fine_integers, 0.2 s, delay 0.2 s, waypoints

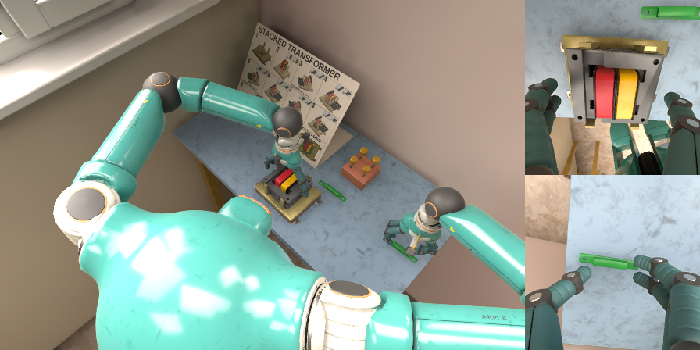R 321 -371 59, 0 4 -100, 17 99 4, 51, tips 0 -34 145, 12 33 147, -12 33 146. L 393 -17 95, -1 -1 -100, -44 -90 1, 126, tips 0 74 146, 12 -73 146, -12 -73 147. Base. Camera -96 -183 916, 48 24 -84, 37 -93 -6
32116,-37055,5904,-2605,-31264,-662,5061,0,-3444,14498,1151,3328,14651,-1152,3326,14626,39331,-1705,9536,30513,-7003,-129,12610,0,7360,14579,1152,-7295,14639,-1151,-7258,14675,0,0,0

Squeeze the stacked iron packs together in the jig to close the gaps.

32196,-37009,5934,-2592,-31266,-662,5076,0,-3452,14572,1152,3338,14691,-1152,3350,14674,39405,-1891,5536,30607,-7030,73,12610,0,7362,14575,1151,-7241,14631,-1151,-7312,14676,-59,-45,-3
